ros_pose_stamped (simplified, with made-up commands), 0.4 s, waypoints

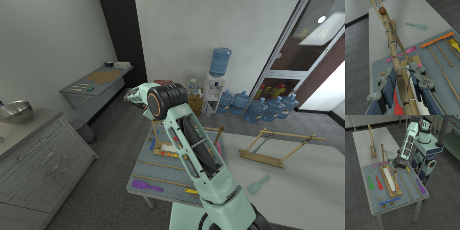R 477 222 1103, 1 -82 -57, -99 7 -13, 27. Base. Camera 2 149 1600, 73 13 -67, 17 -98 0
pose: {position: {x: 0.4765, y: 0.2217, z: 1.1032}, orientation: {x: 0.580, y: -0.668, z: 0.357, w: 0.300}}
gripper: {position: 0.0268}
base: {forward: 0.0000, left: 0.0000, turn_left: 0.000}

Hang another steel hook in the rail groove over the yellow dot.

pose: {position: {x: 0.4878, y: 0.2219, z: 1.0876}, orientation: {x: 0.583, y: -0.665, z: 0.358, w: 0.299}}
gripper: {position: 0.0252}
base: {forward: 0.0000, left: -0.0002, turn_left: 0.000}
